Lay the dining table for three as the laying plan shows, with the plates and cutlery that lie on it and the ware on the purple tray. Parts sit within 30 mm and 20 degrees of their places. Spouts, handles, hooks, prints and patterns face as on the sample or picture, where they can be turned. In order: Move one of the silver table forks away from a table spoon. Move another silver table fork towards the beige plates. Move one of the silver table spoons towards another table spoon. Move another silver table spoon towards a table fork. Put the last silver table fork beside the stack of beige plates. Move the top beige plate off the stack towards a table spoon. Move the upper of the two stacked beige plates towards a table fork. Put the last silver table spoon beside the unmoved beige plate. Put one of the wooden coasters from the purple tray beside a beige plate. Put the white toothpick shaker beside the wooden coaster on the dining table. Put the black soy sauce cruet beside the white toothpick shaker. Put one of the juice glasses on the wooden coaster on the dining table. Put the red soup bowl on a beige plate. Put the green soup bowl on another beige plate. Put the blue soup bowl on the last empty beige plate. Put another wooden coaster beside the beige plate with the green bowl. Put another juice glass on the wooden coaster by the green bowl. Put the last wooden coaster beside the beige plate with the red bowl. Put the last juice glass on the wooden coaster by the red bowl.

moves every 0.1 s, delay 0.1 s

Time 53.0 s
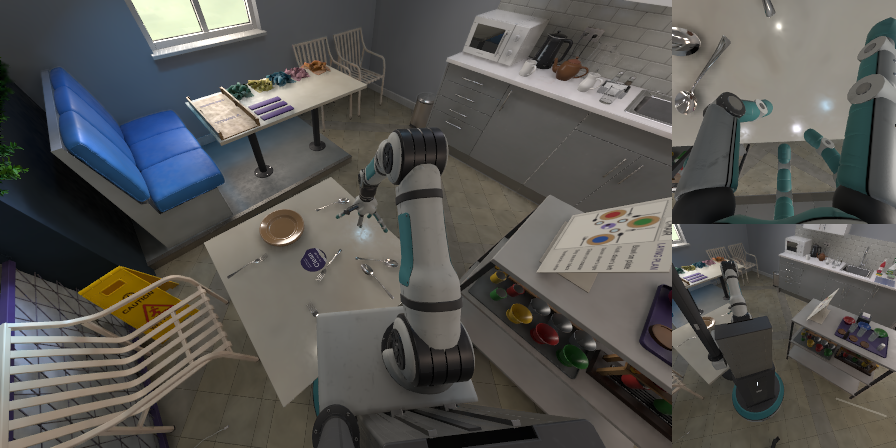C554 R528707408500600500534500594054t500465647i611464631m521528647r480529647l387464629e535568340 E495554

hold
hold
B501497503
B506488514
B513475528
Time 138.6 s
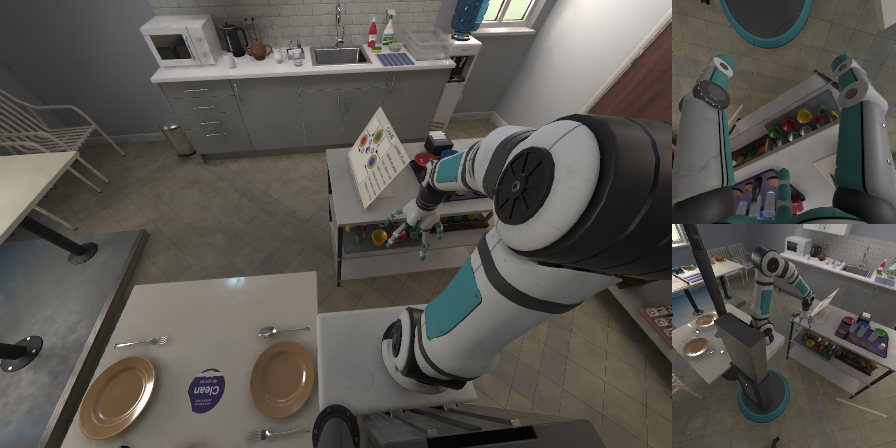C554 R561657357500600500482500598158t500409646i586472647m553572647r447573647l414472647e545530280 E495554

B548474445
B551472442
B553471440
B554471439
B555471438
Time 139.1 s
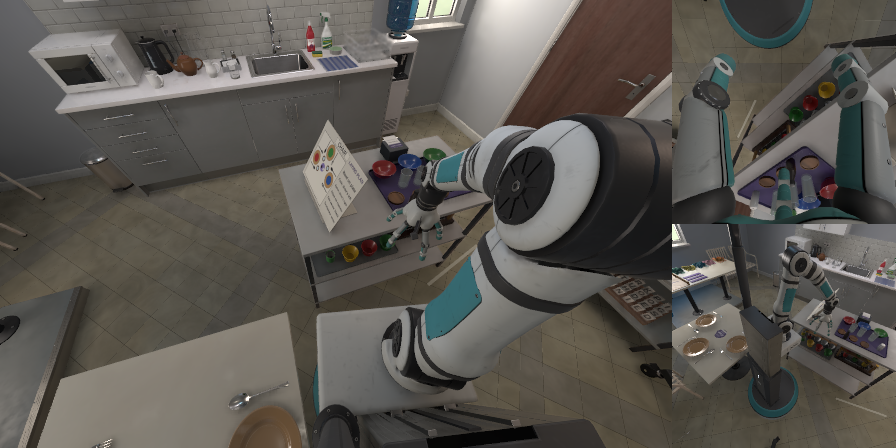C554 R561657357500600500482500598158t500409646i586472647m553572647r447573647l414472647e547530283 E495554

B554470438
B553471440
B551473443
B548474446
B544476450
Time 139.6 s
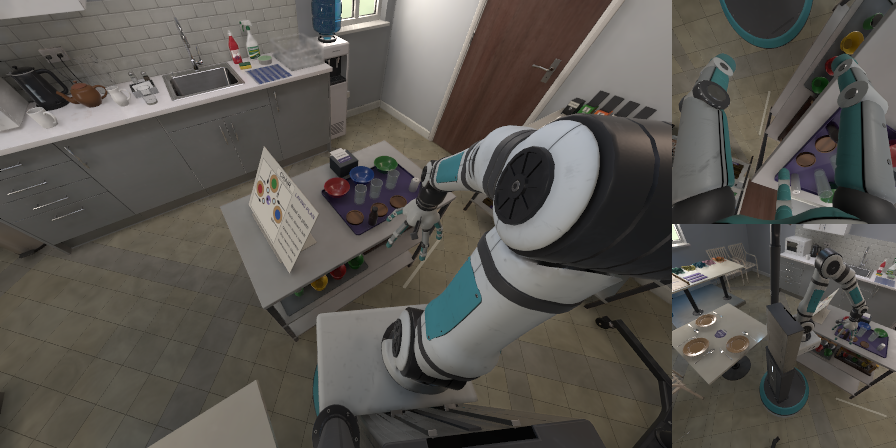C554 R561657356500600500482500598158t500409646i586472647m553572647r447573647l414472647e545530279 E495554

B540479455
B535482460
B529485467
B523489474
B517492481
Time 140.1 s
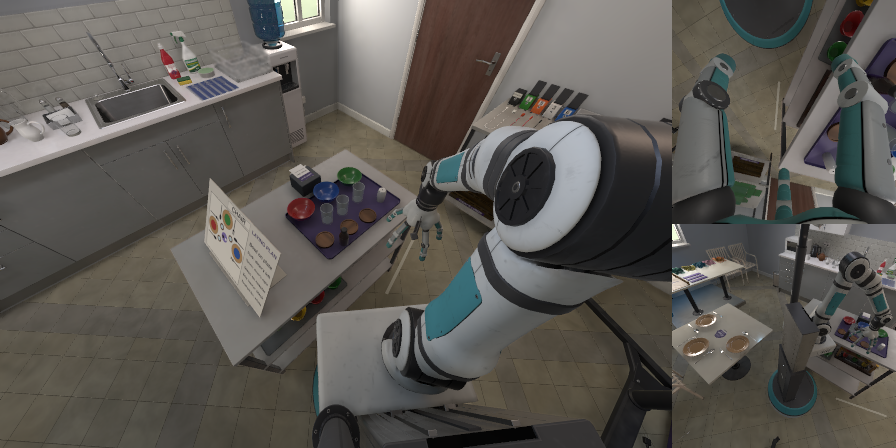C554 R561657356500600500482500598158t500409646i586472647m553572647r447573647l414472647e545530278 E495554

B511495488
hold
hold
hold
hold
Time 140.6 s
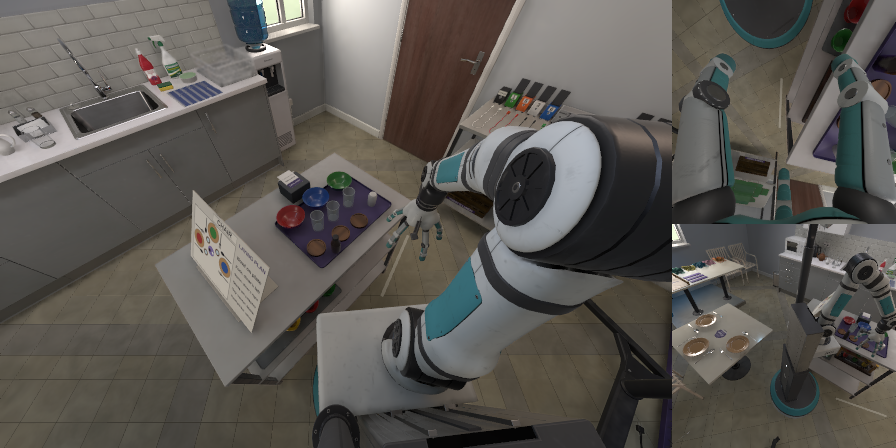C554 R561657356500600500482500598158t500409646i586472647m553572647r447573647l414472647e545530279 E495554

hold
hold
hold
hold
R490499507500498500500t500503500i498501500m499499500r501498500l502501500
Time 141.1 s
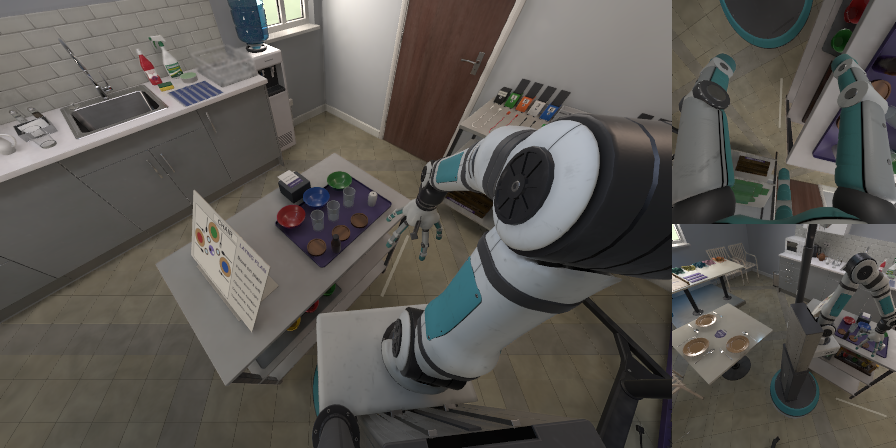C554 R561657357500600500482500598158t500409646i586472647m553572647r447573647l414472647e545530279 E495554

R478499517500495500500t500506500i495502500m497496500r503495500l505502500
R467500525500493500500t500509500i492503500m495493500r505493500l508503500
R460500530500491500500t500510500i491503499m494492499r506492499l509503499
R457499532500490500500t500510500i490503499m494492499r506492499l510503499
R456499532500490501500t500507500i490503500m494492500r506492500l510503500
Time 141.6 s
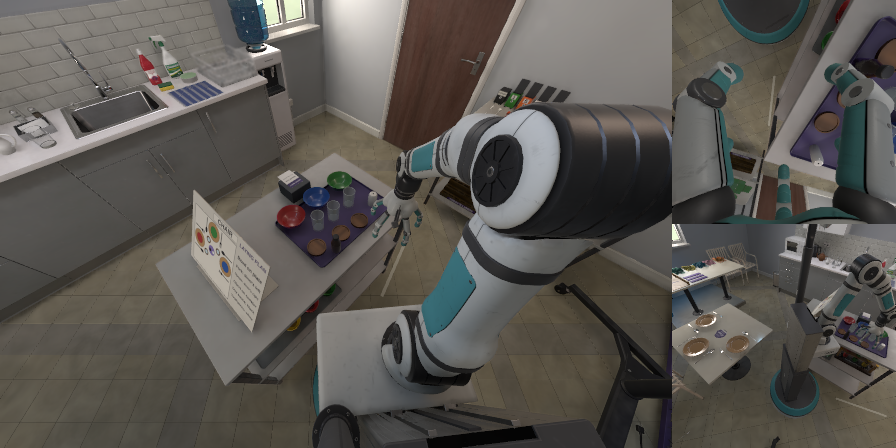C554 R547657367501600500472501596145t500419647i577475647m548565647r453565647l423475647e543531287 E495554

R457500532501491501500t500505500i495501500m497497500r503496500l504502500
R457500532501491501500t500505500i495502500m497496500r503496500l505502500
R457499532501490501500t500505500i496501500m497497500r503497500l504502500
R457499532501490501500t500501500m498497500
R458499531500490501500t500501500
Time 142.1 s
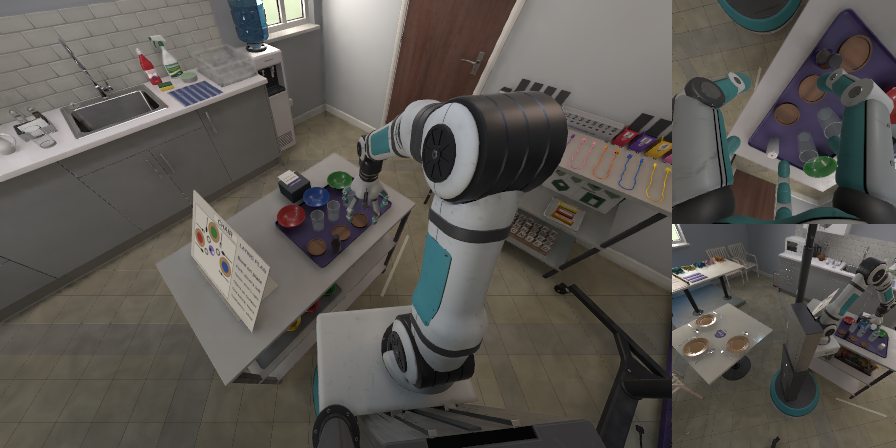C554 R521657386500600500453500588123t500430647i566479647m541556647r459556647l434479647e537536302 E495554

R460499530500491501500t500499500i498501500m499498500r501498500l502500500
R468499524501493500500t500504500i492503500m495494500r505493500l508502500
R478499517501495500500t500502500i500501500m499500500r500499500l500499500
R489498508i502499500m501501500r499501500l498499500
hold
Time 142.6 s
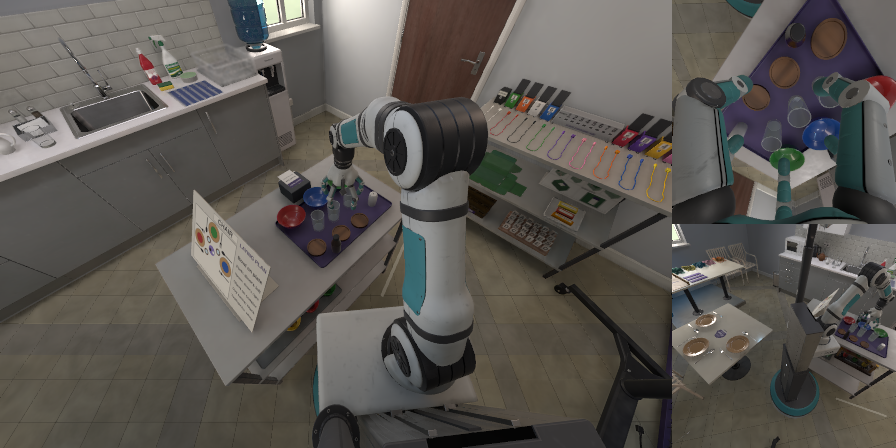C554 R503657399501600500442501581116t500432647i562480647m538553647r462553647l438479647e529544314 E495554

hold
Rr499501500
hold
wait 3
R501498499
hold
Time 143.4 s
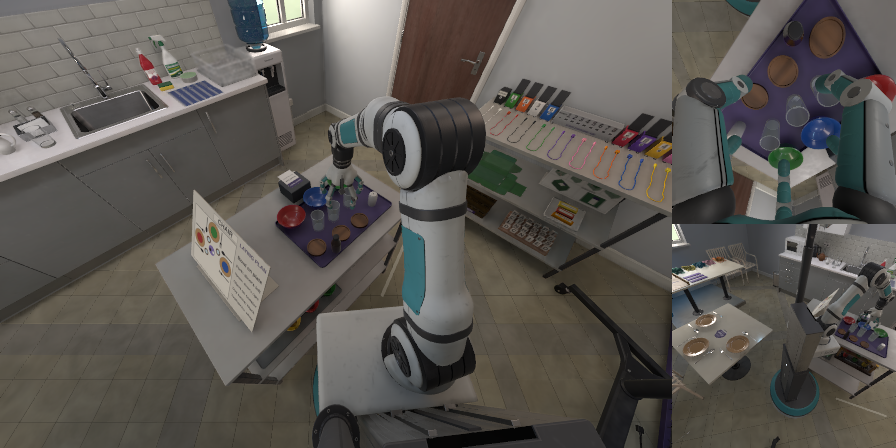C554 R503657400500600500442500581120t500432647i565479647m540555647r460555647l435479647e528544314 E495554

hold
hold
R502506496500504501500t500504500i497501500m498498500r502497500l503501500
R502513493500508501500t500505500i495502500m497496500r503496500l506502500
R503520490500512500500t500505500l504502500
R503524488500516500500i495502500m497496500r503496500l504502500
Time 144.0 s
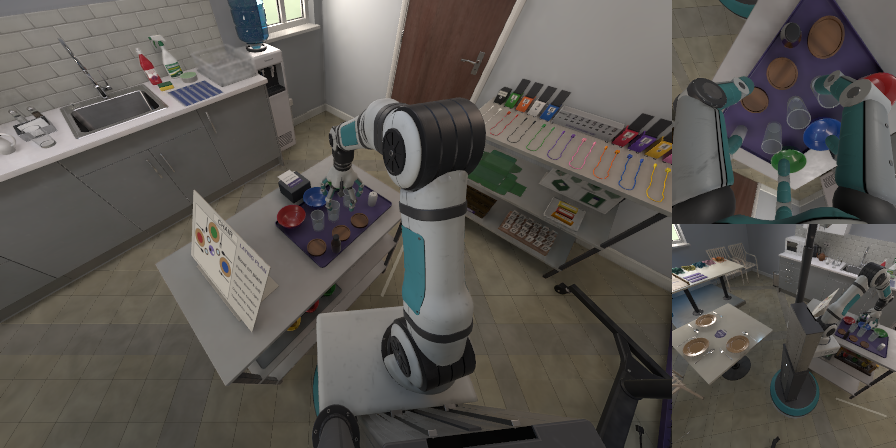C554 R503659398500600500447500585115t500435647i562480647m539553647r462553647l438479647e528544315 E495554

R503526487500517500500i495502500m497496500r503496500l505502500
R503525488500516500500t500501500m497496500
R503520490500513500500t500502500r502498500
R502514493501509501500t500503500
R502507496t500501500i497501500m498498500r502498500l503501500
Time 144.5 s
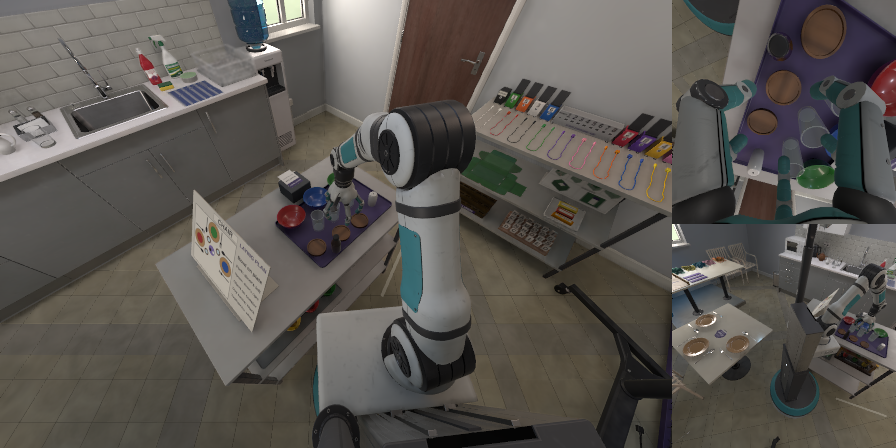C554 R504673393500600500473500596104t500438647i556482647m535548647r465548647l444482647e527546317 E495554

R502501498500501500500t500504499i492503499m495493499r505493499l508503499
Rt500500499i499500500m500499500r500499500l501500500
Rt500501500i502499500m502502500r499502500l498499500
R501501499t500502500i501499500m501501500r499501500l499499500
R501511499i497501500m498498500r502497500l503501500
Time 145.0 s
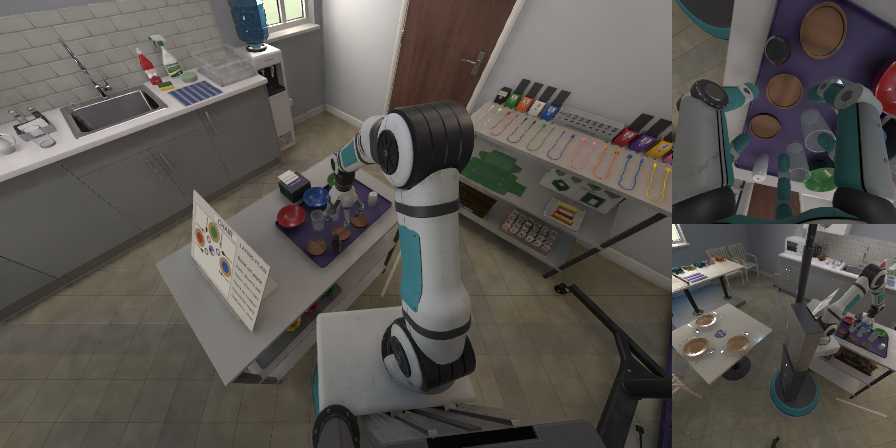C554 R504675392500600500477500597098t500441646i553483646m533545647r467545646l447483647e527546317 E495554

R501523499t500505500i491503499m494492499r506492499l509503499
R501535499500501500500t500502500i499500500m499500500r500499500l500501500
R502543499i502499500m501502500l498499500
R502546498
R502543498
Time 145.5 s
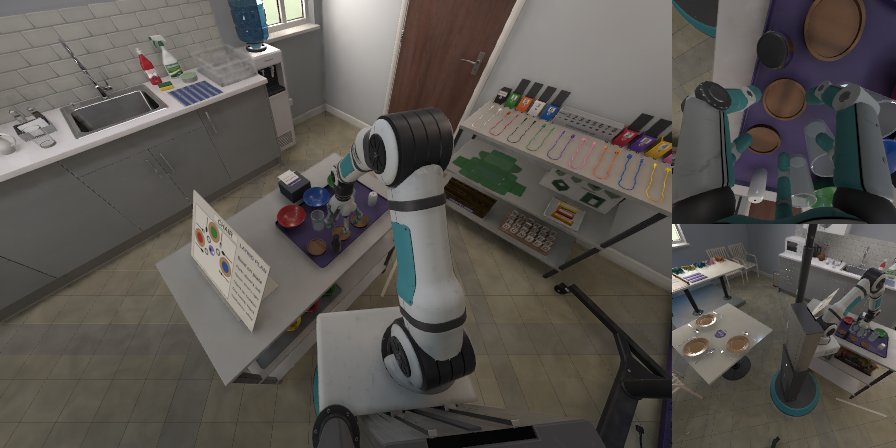C554 R504690392500600500478500597091t500445646i550483646m531543646r469543646l450484646e525553325 E495554

R501534498
R501524499
R501516499
R501511499
R501505499
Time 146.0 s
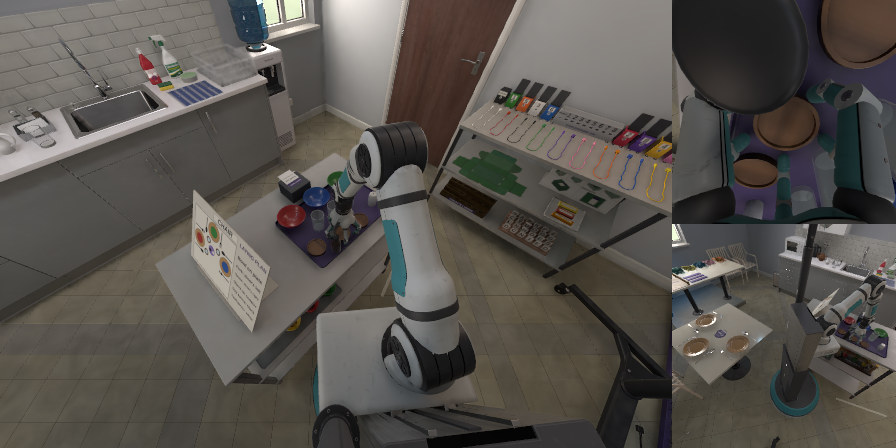C554 R504707391500600500478500597094t500445646i552483646m532544646r468544646l448483646e522562333 E495554

Rr500501501l499501501
hold
Ri501501501m501501501r500502501
hold
R501503499
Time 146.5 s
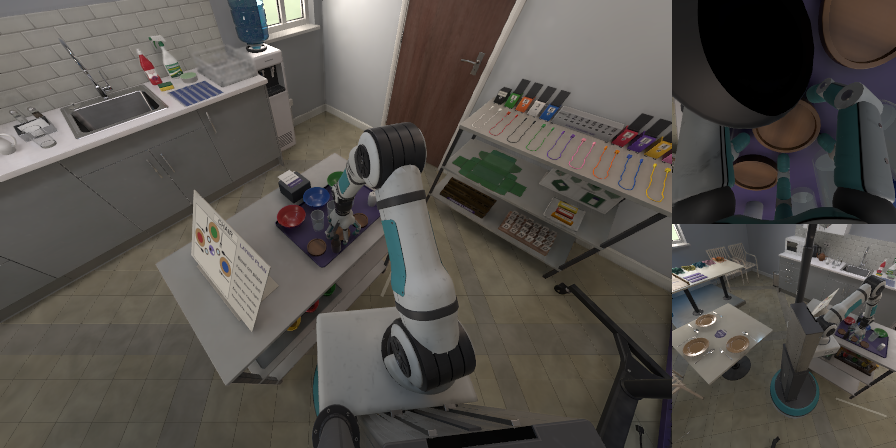C554 R504708392500600501478499597093t500445646i552482646m532544646r468543646l448482646e522563334 E495554

R501501499i501501501
Rr500503500l498501501
Rm501502500
hold
Rr499500500
Rt500502500i499501500m499499500r500498500l501502500
Rt500505500i495502500m497495500r502495500l505502500
Rt500508500i492503500m495492500r505493500l508503500
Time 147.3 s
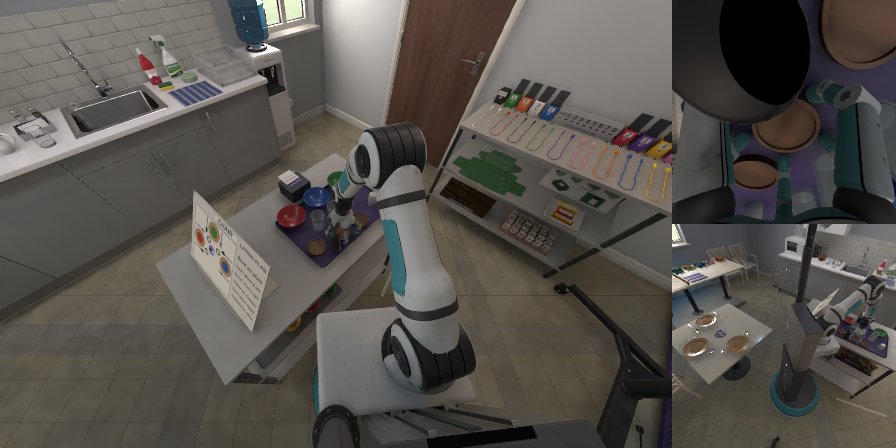C554 R504707392500600500478500597094t500446646i552483647m532545647r467545647l448483647e522563334 E495554

Rt500510500i489504500m493490500r507491500l511504500
Rt500511500i489504500m493490500r507490500l511504500
Rt500501500i488504500m499500500r507490500l511504500
Rt500502499i497501499m498497499r502497499l503501499
Rt500505499i493503498m495492498r504494498l507502498
R501500498t500506499m495492498l506502498
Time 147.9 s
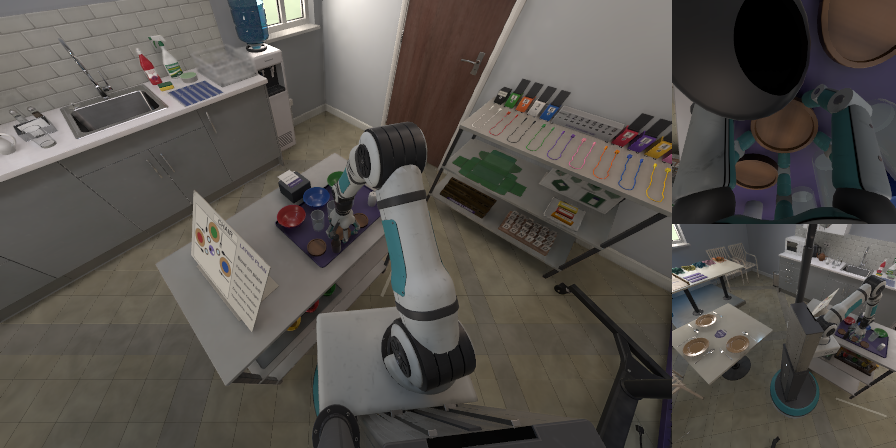C554 R504707392500600500478500597079t500453647i545485647m528539647r473538647l455485647e522563334 E495554

R501489498
R501475498
R501459499
R503451498
R509450495
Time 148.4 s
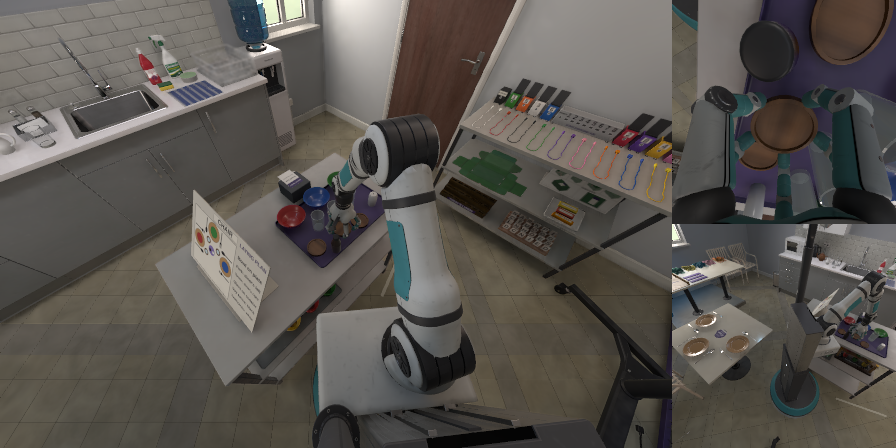C554 R504695391500600500478500597078t500454647i545485647m528538647r473538647l455485647e524556329 E495554

R518455489500499500500
R530469482500498500500
R539483475499498500500
R543493473499498500500
R542498474500498499500
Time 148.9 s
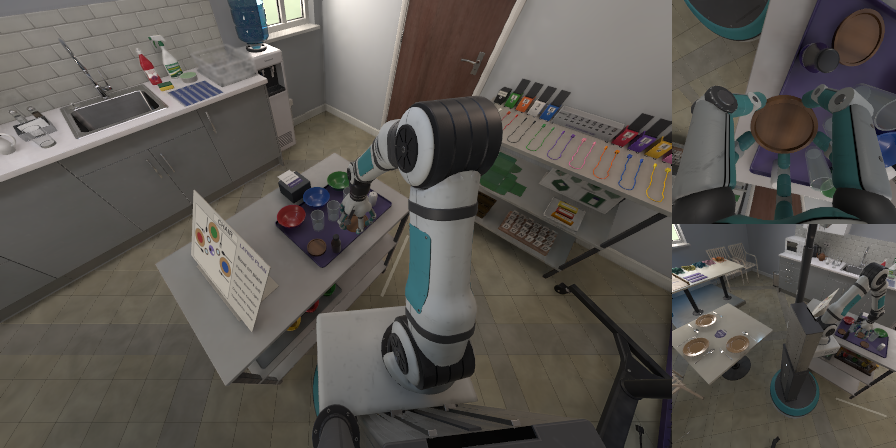C554 R519678383499600500475500597078t500454647i545485647m528538647r473538647l455485647e532543314 E495554

R534500479500498499500
R524499484
R513499491
hold
hold
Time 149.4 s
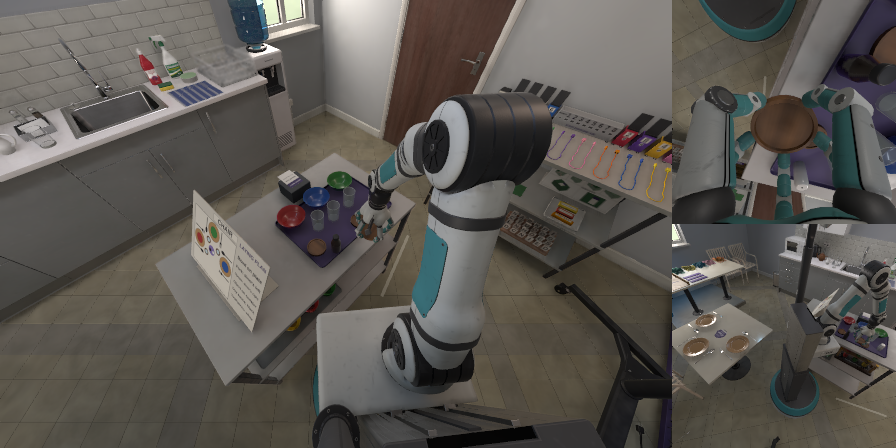C554 R532678375500600500473500596078t500454647i545485647m528538647r472538647l455485647e538539308 E495554

hold
hold
hold
B498500501
Ri493502498m497492498r505495498 B493501505
R502499499 B486503510
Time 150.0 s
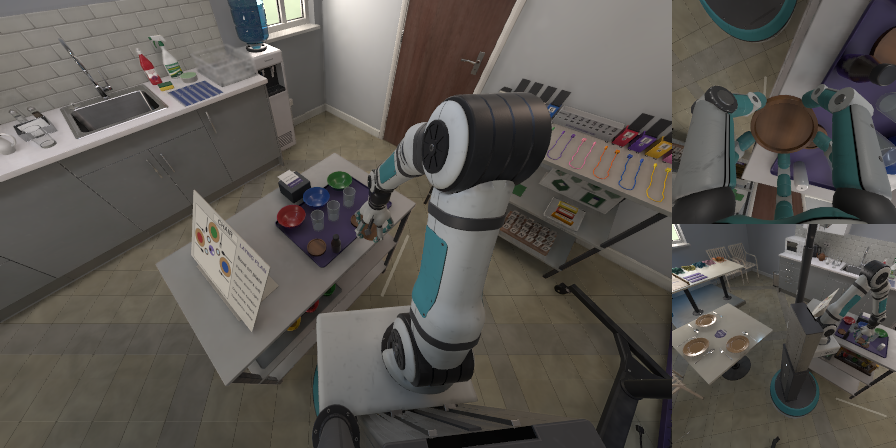C554 R532678375500600500473500596078t500454647i545485647m528538647r472538647l455485647e538539307 E495554

B479504515
B471505520
R500499498 B464506525
B458506529
B453507533
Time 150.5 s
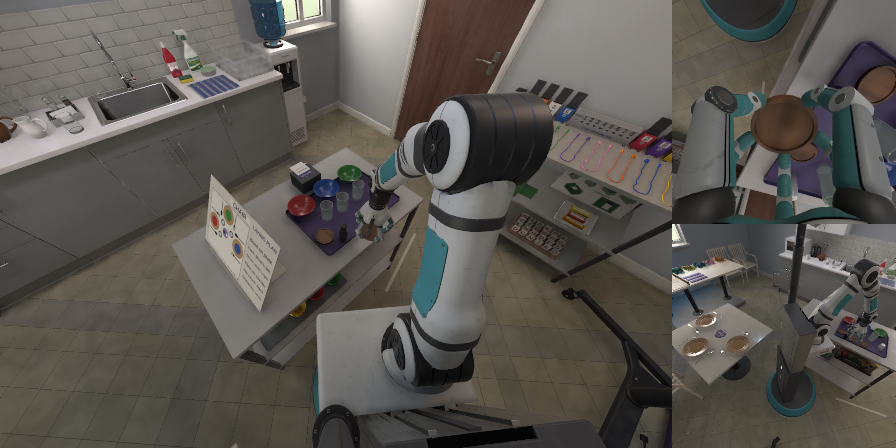C554 R532678374500600500473500596078t500454647i544485646m529538647r473538646l456485647e539539306 E495554

B448508538
Ri494504499m495494499r503495499l506501499 B443509541
B439509543
B435509546
B432509548
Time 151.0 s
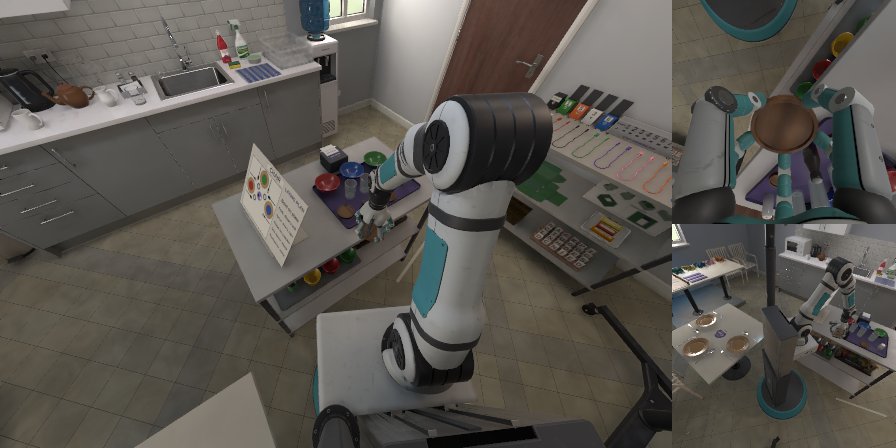C554 R532678374500600500473500596078t500454647i545485646m528538647r473538646l456485647e539539307 E495554

B431509549
B430509550
B429510550
B430510550
B432510549
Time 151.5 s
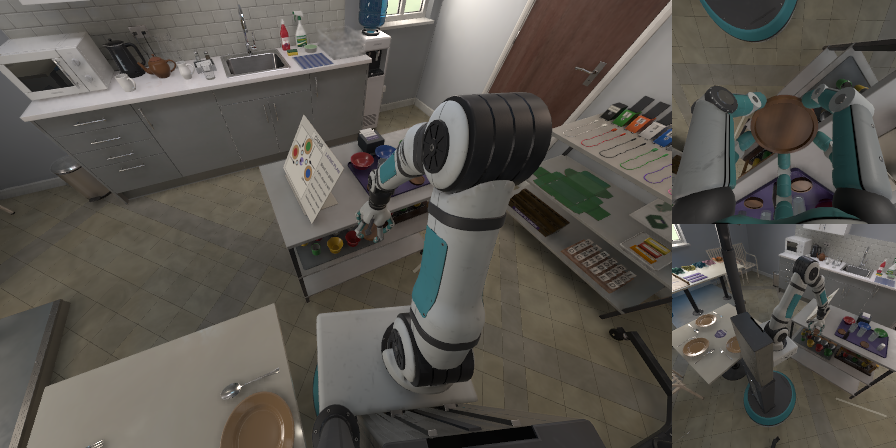C554 R532678375500600500473500596078t500454647i545485646m528538647r473538646l456485647e539539307 E495554

B433509547
B436509545
B440508543
B444508540
Ri493503499m496492498 B449508537
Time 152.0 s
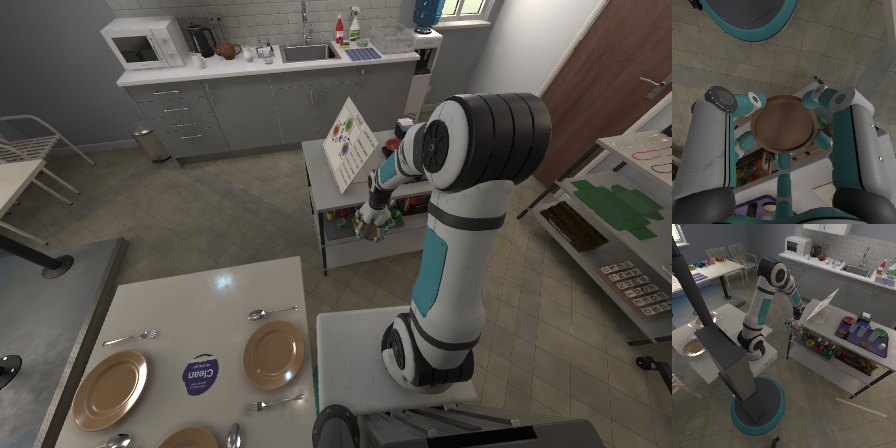C554 R532678375500600500473500596078t500454647i545485646m528538647r473538646l456485647e539539308 E495554

B454507533
B460506528
B466506524
B473505519
B481503514
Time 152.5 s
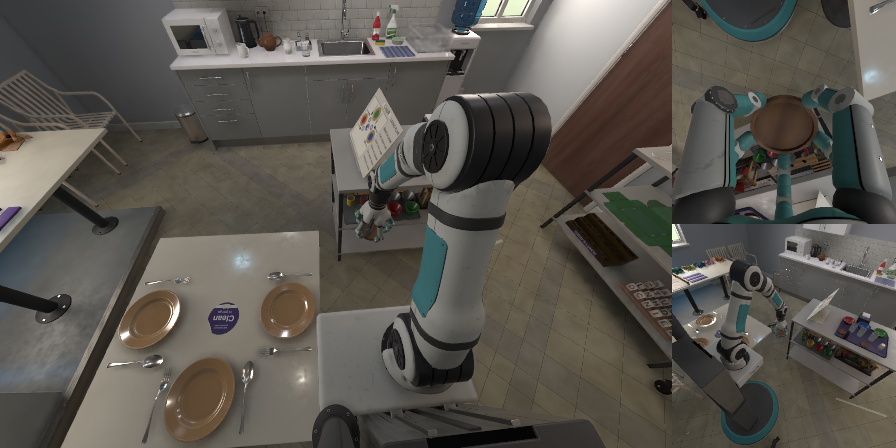C554 R532678375500600500473500596078t500454647i545485647m528538647r473538646l456485647e539539308 E495554

B488502509
B495501505
B499504506
B499510515
B497517527
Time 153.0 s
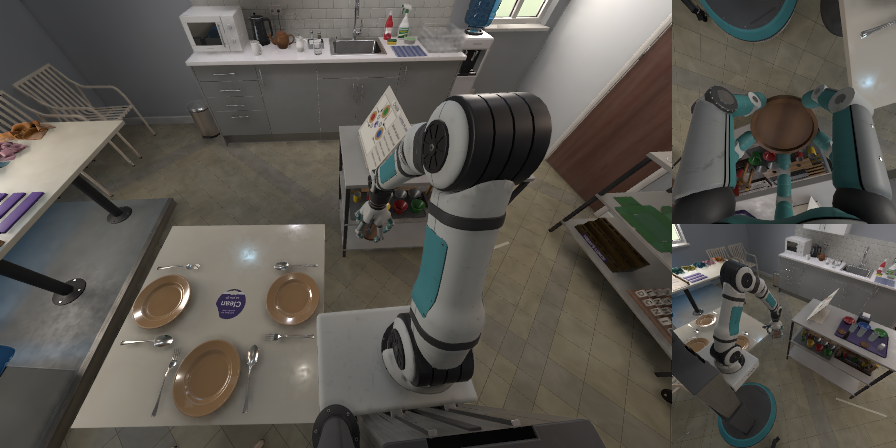C554 R532678375500600500473500596078t500454647i545485647m528538647r473538646l456485647e538539308 E495554

B495525539
B494531550
B493537559
B492541566
B491544571
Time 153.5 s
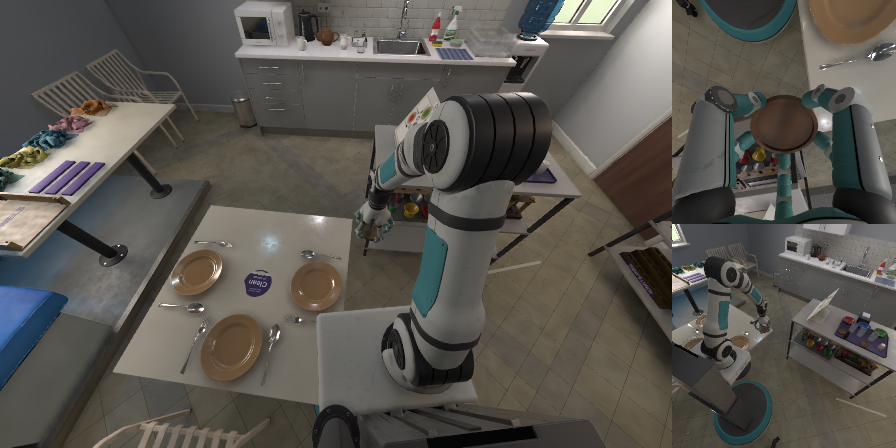C554 R532678374500600500473500596078t500454647i545485647m528538647r473538646l456485647e538539307 E495554

B490545575
B490546577
B490547576
B491546574
B491542570
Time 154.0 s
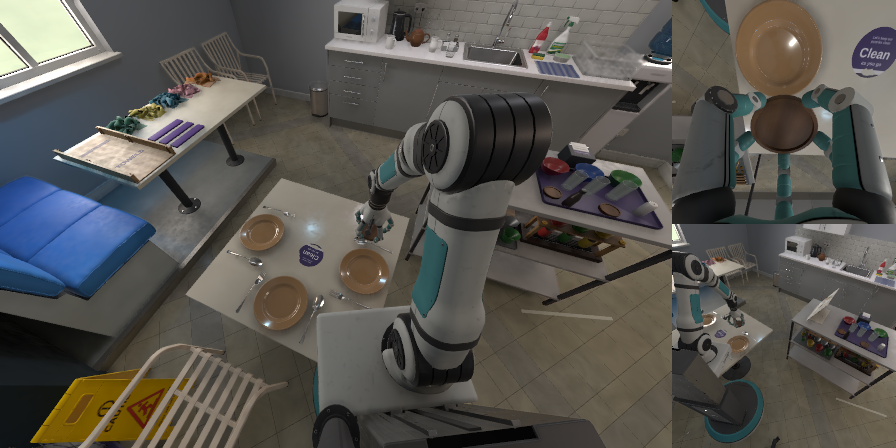C554 R532678374500600500473500596078t500454647i545485647m528538647r473538646l456485647e539539307 E495554

B492538563
B493534555
B495528546
B497521535
B498514523
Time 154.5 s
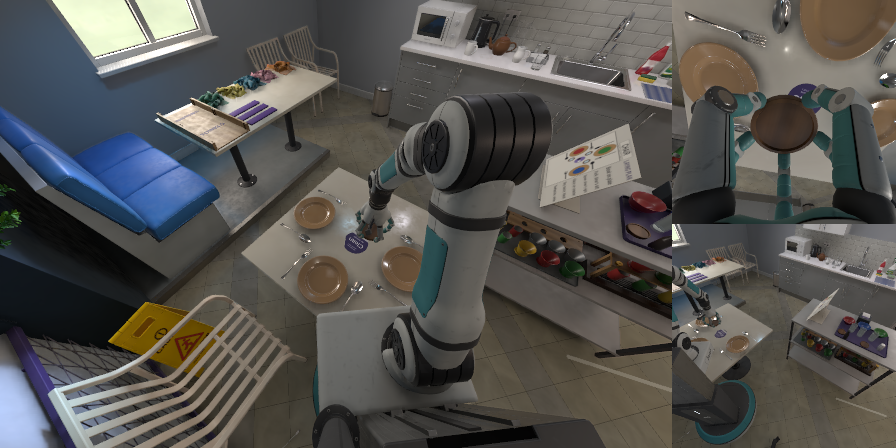C554 R533678375501600500473500596078t500454647i545485647m528538647r473538646l456485647e539539308 E495554

B499507511
hold
hold
hold
hold
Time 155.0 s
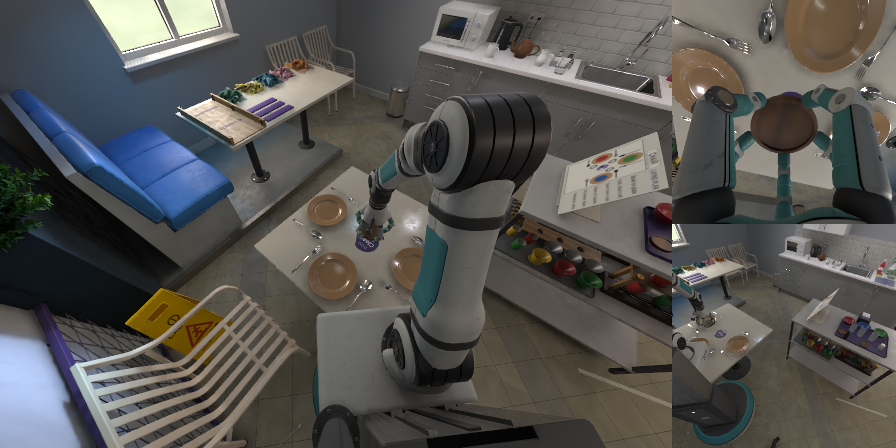C554 R532678375500600500473500596078t500454647i545485647m528538647r473538646l456485647e539539308 E495554

R493508506500499500500
R486518514
R479527521500498500500
R474532525500497500500
R472534527500497501500
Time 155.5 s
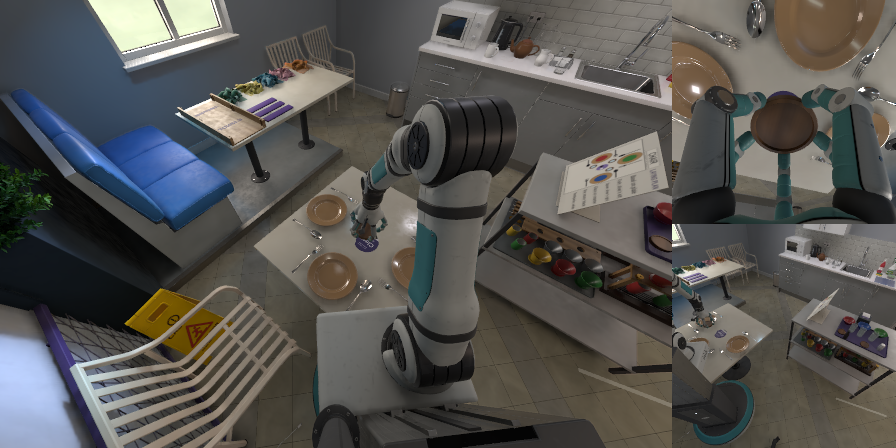C554 R526685381500600500471500596078t500454647i545485647m528538647r473538646l456485647e535544316 E495554

R472534527501497501500
R472535527501497500500
R472535527501497500500
R473535527501497501500
R475535525501497501500
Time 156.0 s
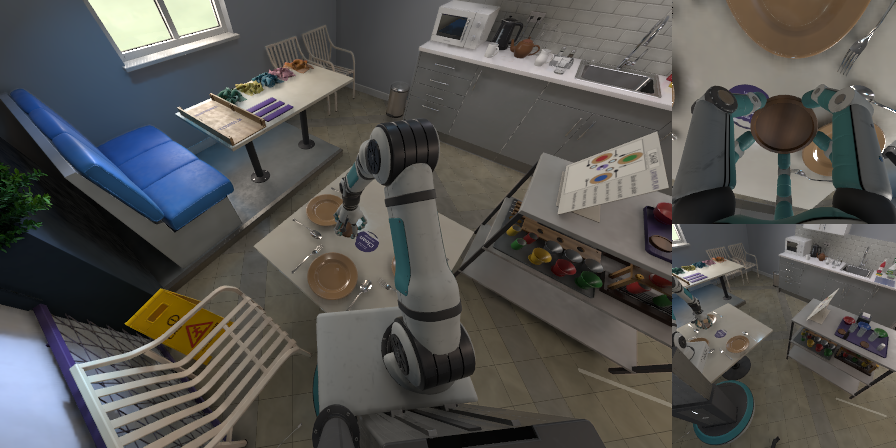C554 R512703394501600499466501594078t500454647i545485647m528538647r473538646l456485647e525562334 E495554

R482537518
R489538510
R496536504
R500532500
R502523499
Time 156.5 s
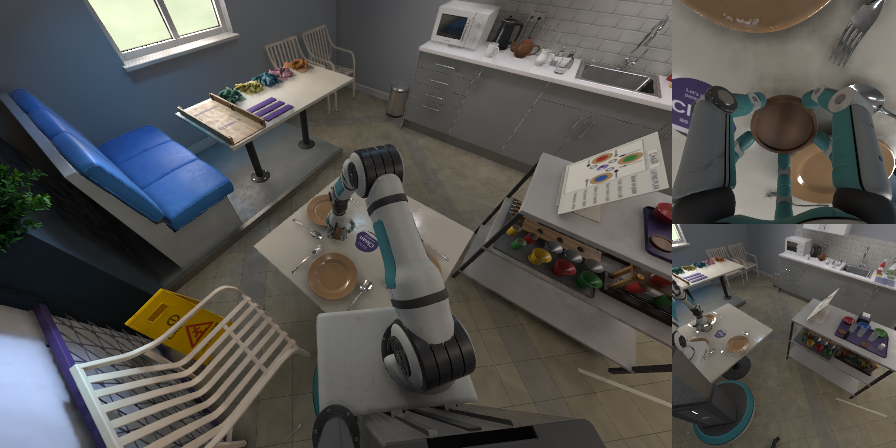C554 R501724404500600499463501593078t500454647i545485647m528538647r473538646l456485647e519582345 E495554

R501514499
R501506499
hold
hold
R501500499500499500500t500504499i495502499m497494499r502497500l505501499
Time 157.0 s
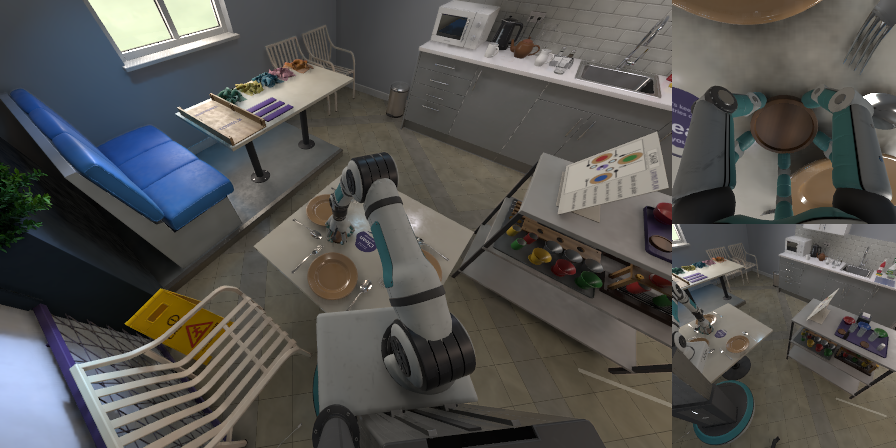C554 R501733404500600500463500593078t500454647i544485647m528538647r473538646l455485647e519588347 E495554

Rt500501500i498501500m499498500r501499500l502500500
Rt500499500i501500500m501500500r500501500l499500500
Rm501500500
Rt500499500i501500500m501501500r500501500l499500500
Rt500499500i501500500r499501500l499500500
Rt500497500i503499500m502503500r498503500l496499500
Rt500494500i506498500m504505500r496505500l493498500
Rt500495500i504499500m504506500r497504500l493498500
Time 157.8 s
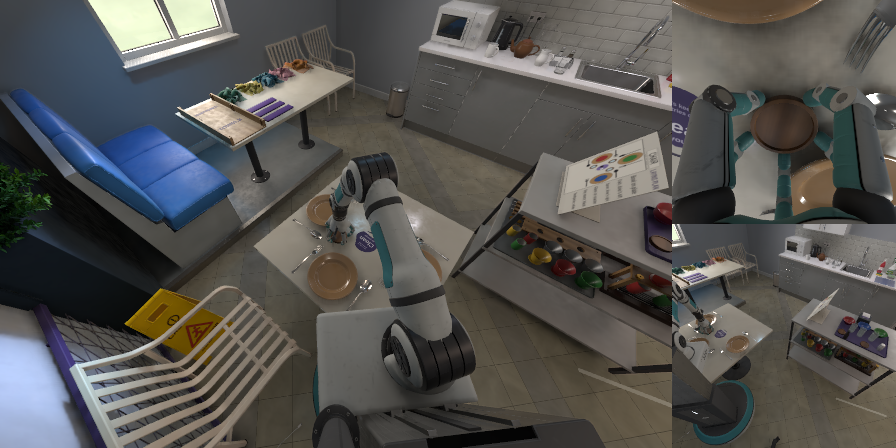C554 R501733404500600500463500593082t500451647i547484647m529539647r471540647l454485647e519588347 E495554

Rm504505500r497503500l494498500
R501498499m502504500r498502500l496499500
R501487499
R502472499m499500500r500500501l501501500
R506459498m499498500r501499500l502501500
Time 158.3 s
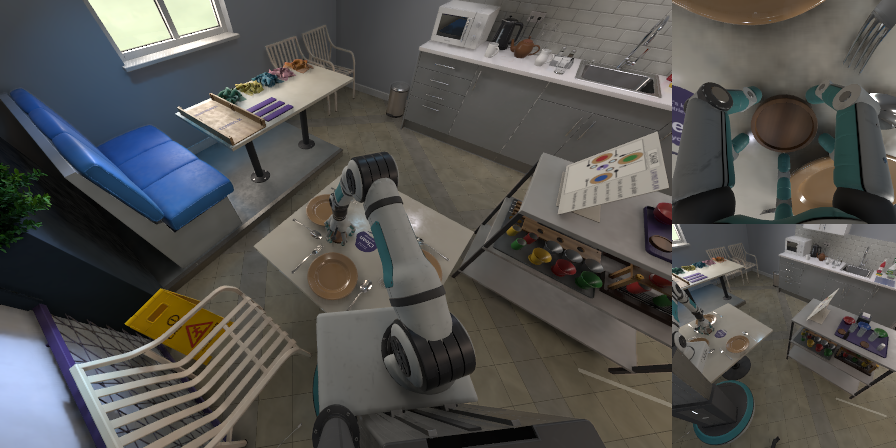C554 R501731404500600500463500593094t500446647i551483647m533546647r468544647l446482647e519586346 E495554

R512453497500501500500l503501500
R525456494500502500500m499498500
R537463491500502500500
R544469490500502500500
R546470490499503500500
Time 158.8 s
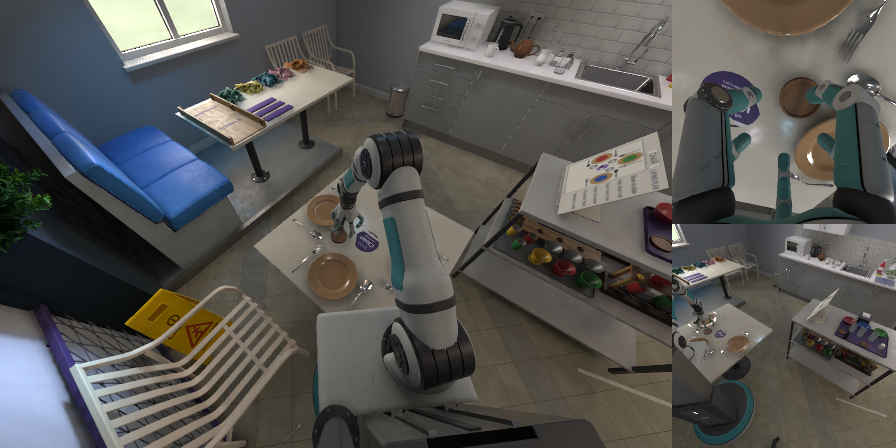C554 R511710402500600501465499593092t500446647i551483647m532544647r469543647l449483647e526568339 E495554

R546471490499503500500
R545471489500503499500
R545471489500502499500
R546470490500502500500
R546470490500503500500
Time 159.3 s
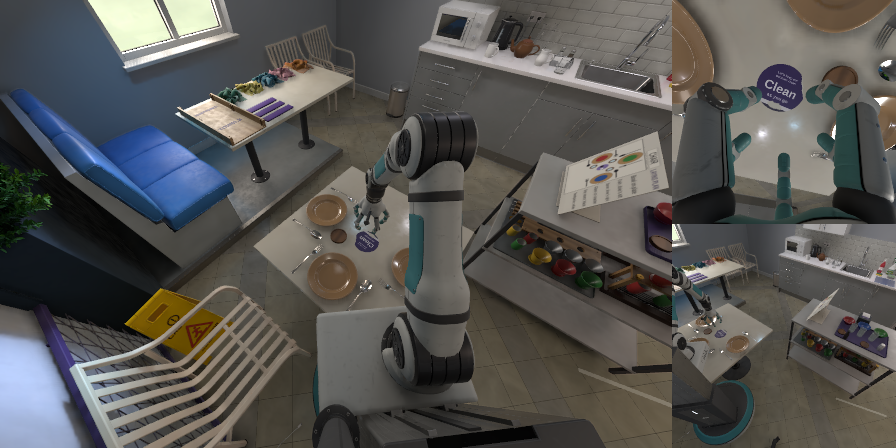C554 R536694397500600501469499595092t500446647i551483647m532544647r469543647l449483647e539554329 E495554

R545471490499503499500
R544472490499502499500
R542473490500502500500
R534477491500502500500
R525484494
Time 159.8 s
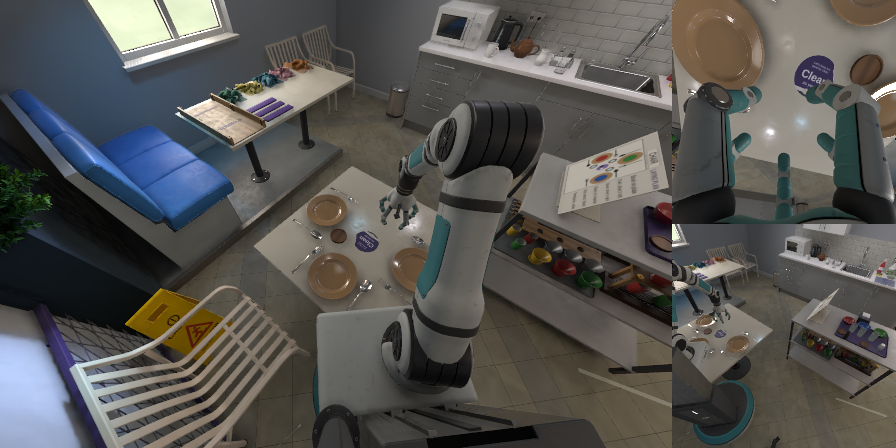C554 R560678392500600500474499596092t500446647i551483647m532544647r469543647l449483647e550545318 E495554

R513492497499501499500
R504497499
R500499499
hold
hold
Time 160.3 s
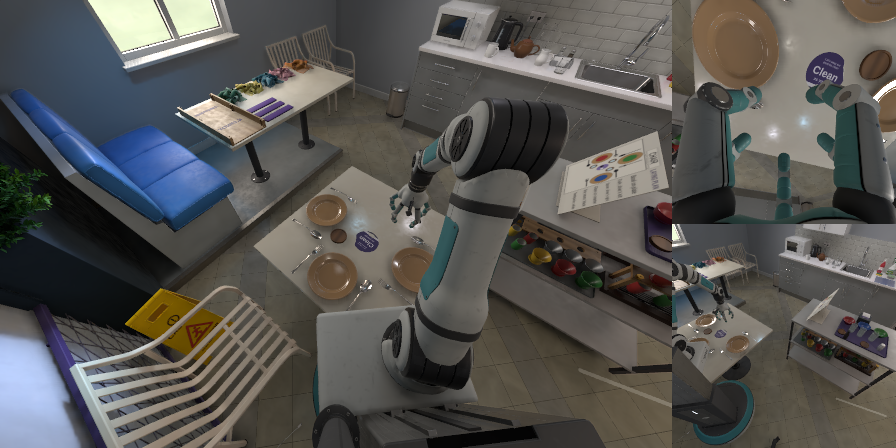C554 R567674390500600500475500597092t500446647i551483647m532544647r469543647l449483647e552544316 E495554

hold
hold
R499499499
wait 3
B501497497
B502490488
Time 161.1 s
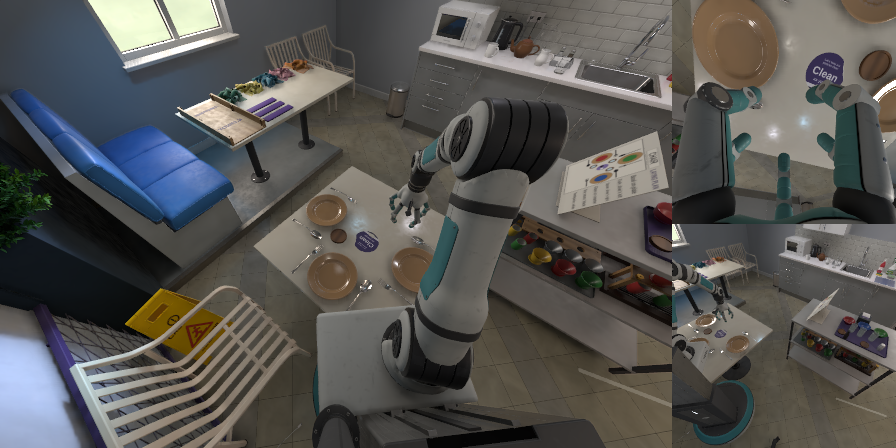C554 R566674390500600500475500597092t500446647i551483647m532544647r469543647l449483647e552544316 E495554

R502500500 B504479474
B506469460
B508459449
B509452440
B509447433
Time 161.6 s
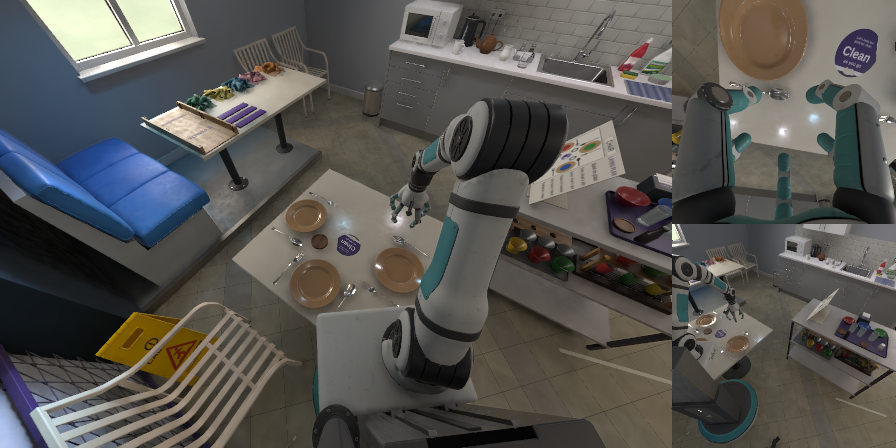C554 R567674391501600500475501597092t500446647i551483647m532544647r469543647l449483647e557544317 E495554

B509443428
B509442426
B509443427
B509446431
B508451438
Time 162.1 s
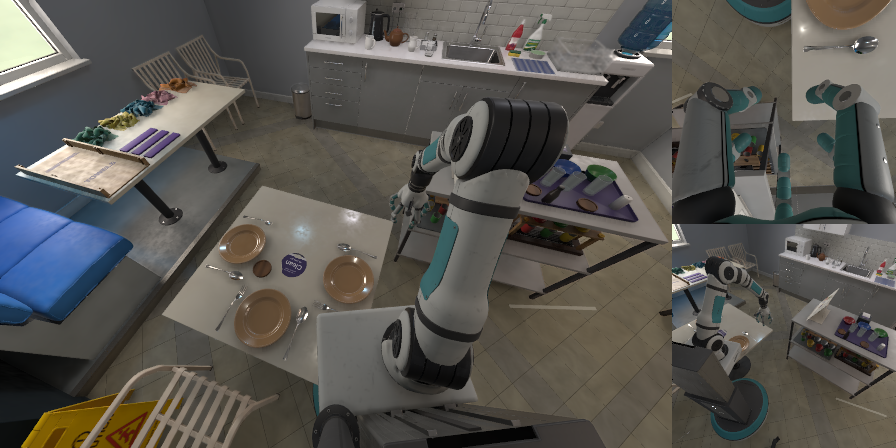C554 R566674390500600500475501597092t500446647i551483647m532544647r469543647l449483647e551544315 E495554

B507458447
R499499498501500500500 B506467457
B505476469
B503487483
B502496494
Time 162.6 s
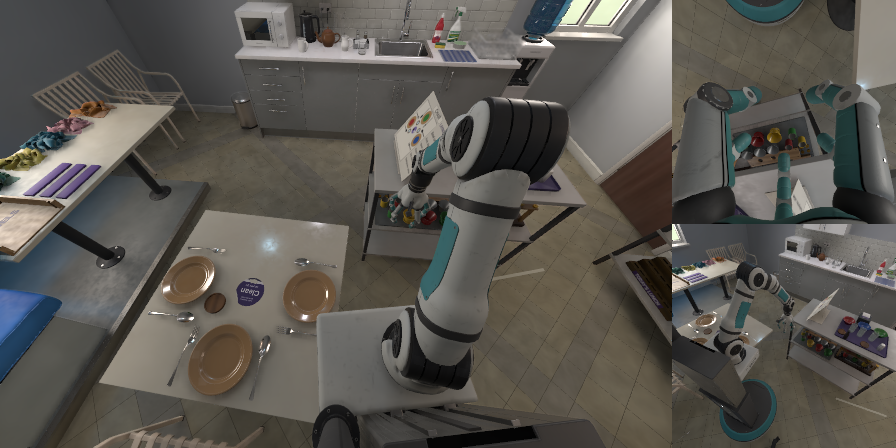C554 R566674390500600500475500597092t500446647i551483647m532544647r469543647l449483647e551544315 E495554

B504499496
B509497493
R501500501 B514493489
R502500501 B520490485
B525488480
